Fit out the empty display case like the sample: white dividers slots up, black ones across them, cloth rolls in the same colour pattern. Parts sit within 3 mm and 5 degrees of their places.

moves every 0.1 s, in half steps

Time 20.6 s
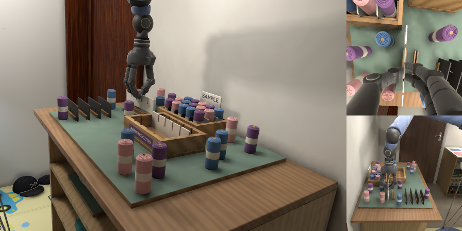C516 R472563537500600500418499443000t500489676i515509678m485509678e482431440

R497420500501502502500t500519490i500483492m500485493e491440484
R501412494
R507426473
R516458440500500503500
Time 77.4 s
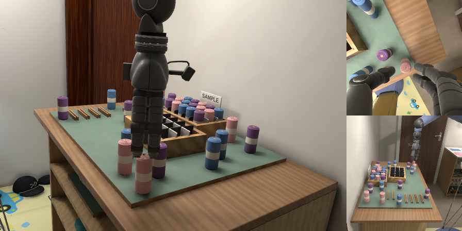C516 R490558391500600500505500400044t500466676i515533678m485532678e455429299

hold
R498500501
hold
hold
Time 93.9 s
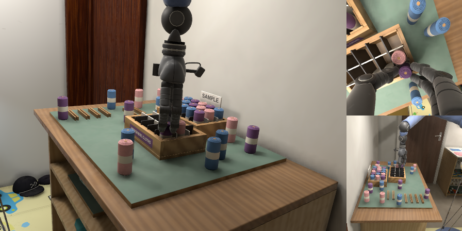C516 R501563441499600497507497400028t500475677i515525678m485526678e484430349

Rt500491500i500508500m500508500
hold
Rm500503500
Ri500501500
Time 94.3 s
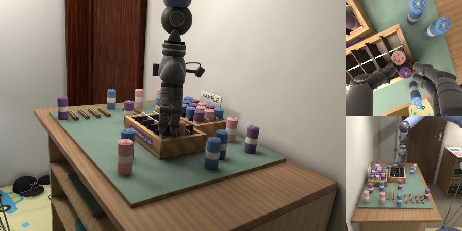C516 R501563441499600497507497400044t500467677i515533678m485533678e484430349

hold
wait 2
R497482502e496480501
R500462500
R513446491
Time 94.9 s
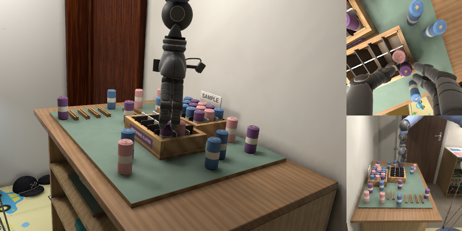C516 R501559441499600497507497400043t500466677i515532678m485532678e483426348

R532444480500498500500
R556468465502496499500
R574498455502496499500
R580510450502496499500
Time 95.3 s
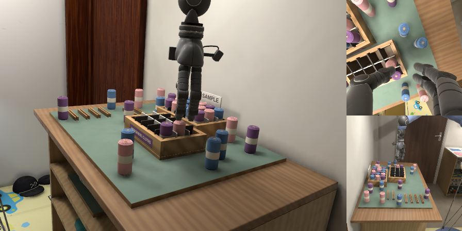C516 R513551434499600498509498400043t500466677i515532678m485532678e480423342

R578510452502496499500e492504479
R568516457e496506488
R551520469500498497500e500512493
R527524483
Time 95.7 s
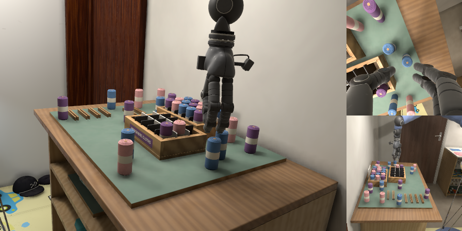C516 R529555424499600499511499401043t500466677i515532678m485532678e479425338

R508524494
R498516501
hold
hold
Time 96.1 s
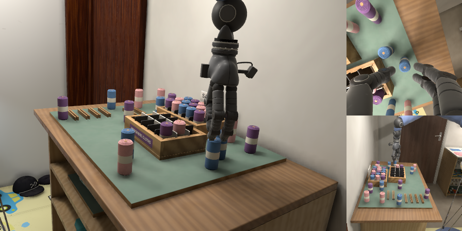C516 R530558423500600499512499401043t500466677i515532678m485532678e480427338

hold
hold
R501514502t500506500i500494500m500495500
R502530503
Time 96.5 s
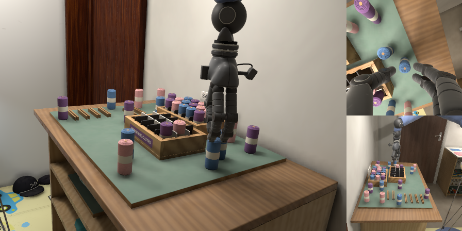C516 R530561423500600499512499401038t500469677i515530678m485530678e480428339

R500532503t500506500i500494500
R497524502t500506500i500494500m500495500
R497512502502500499500t500506500i500494500
R497506502t500506500i500494500m500496500
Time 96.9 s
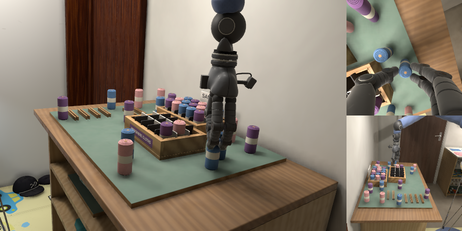C516 R531565424500600500511499401026t500476677i515524679m485525678e481431339

Rt500500499i500499499m500496500
Rt500499499i500500499m500495500
Rt500505498i500495498m500498499
Rt500510498i500493499m500498499
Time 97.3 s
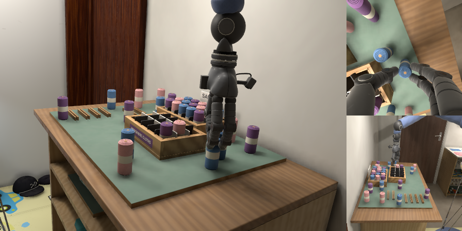C516 R531565424500600500511500401025t500476676i515523678m485523678e481431339

Rt500513496i500491498m500496498
R497498502t500509498i500493499m500496499
R497482502500498500500i500491498m500495499
R495462506500496500500t500507498i500492498
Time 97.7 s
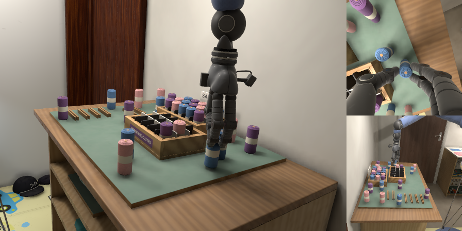C516 R530562424500600500513500401024t500477677i515524679m485524678e481431339

R487446526500490500500e496462512
R477436551498480501500
R470436565498472501500
R468440572498470501500
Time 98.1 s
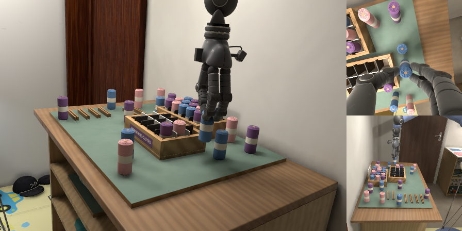C516 R525549435500600499529499404024t500477677i515524679m485524678e481422344

R469444571498470501500
R469448571498474501500
R471464562500484500500e504470547
R475478555500492500500
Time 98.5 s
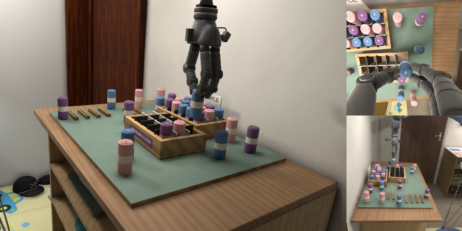C516 R519539450501600499544498410024t500477677i515524679m485524678e482414355

R483500532500496500500
R493518510
R500516500
R500506500
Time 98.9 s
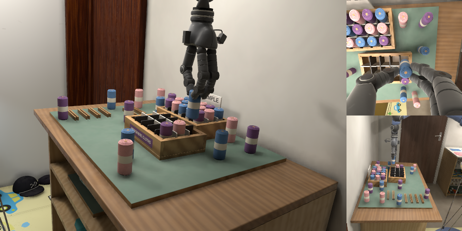C516 R518541452500600499545499411024t500477677i515524679m485524678e483414359

hold
hold
hold
hold
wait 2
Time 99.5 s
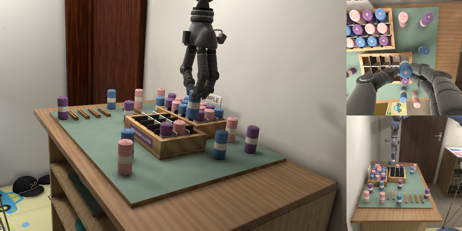C516 R518541452500600499545499411024t500477677i515524679m485524678e483415359

R496508501500500497500
R494516499
R494526499500500497500
R496536501
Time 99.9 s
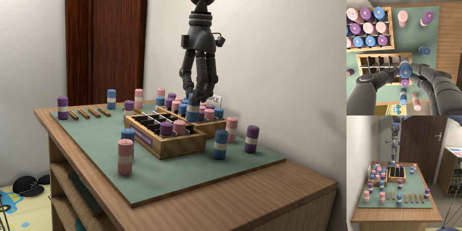C516 R518544452502600499545498411024t500477677i515524679m485524678e483416358

R497546502
R498550501
R497548500
R497544500
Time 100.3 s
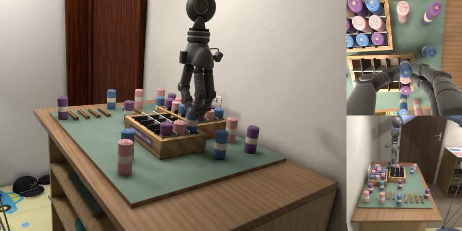C516 R518555452502600499545498411024t500477677i515524679m485524678e486423359

R498534501e504512502
R497528502
R497518502
R497514502
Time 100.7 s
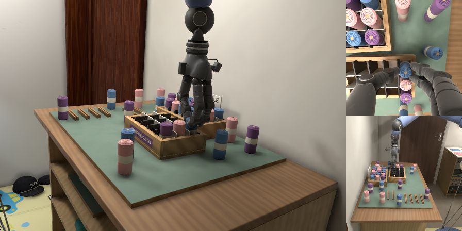C516 R518562452502600499545498411024t500477677i515524679m485524678e487426361

R498508501
R497506500
hold
hold
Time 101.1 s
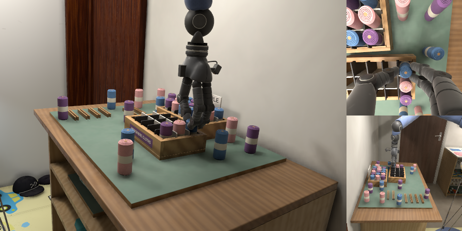C516 R518563452502600499545498411024t500477677i515524679m485524678e487427361

Rt500508497i500491497m500494497
Rt500507498m500494498
Rt500508497
R497502502t500508498i500492498
Rt500506498i500494498m500496499
Rt500502500i500498500m500499500
Rt500499500i500501500m500501500
Rt500498500i500502500m500502500
Rt500496500i500503500m500503500
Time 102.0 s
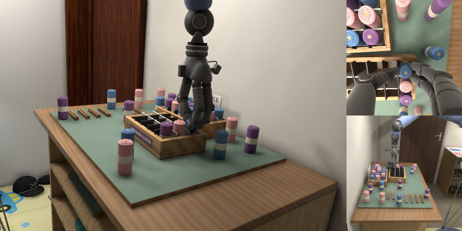C516 R518563452502600499545498411028t500475677i515526679m485525678e487427361

Rt500496500i500504500m500504500
Rt500491500i500508500m500509500
Ri500506500m500505500
Ri500504499m500503500
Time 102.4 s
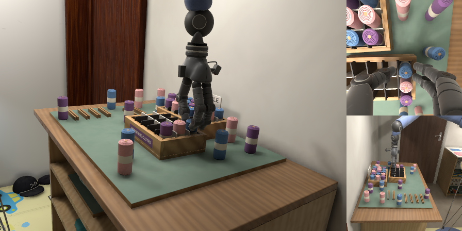C516 R518563452502600499545498411043t500467677i515532679m485532678e487427361

R498500501i500501499
hold
hold
R498480501
R501458504500504500500
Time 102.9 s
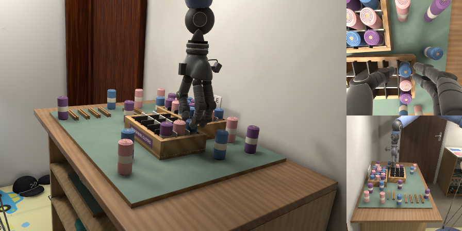C516 R518560452502600499545498411044t500466677i515533678m485532678e487426360

R523448518500526500500
R550454533500550500500
R571474548501570502500
R584492556501584502500
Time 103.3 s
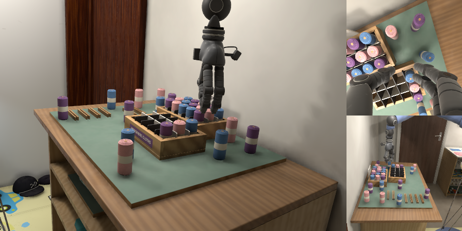C516 R531552460501600500503500400044t500466677i515533678m485532678e488425366

R587504556500584500500e520534579
R581510553499574498500e516534577
R572514549500552497500e513534574
R561520540500528497500e509532565
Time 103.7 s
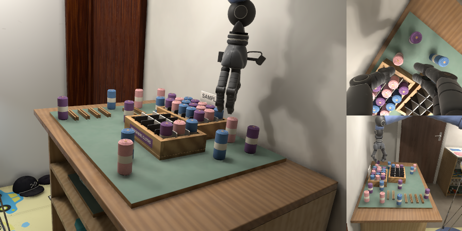C516 R548554471499600500456499410044t500466677i515533678m485532678e491433383

R536524523500512497500e506524547
R514526510
R502516503
hold
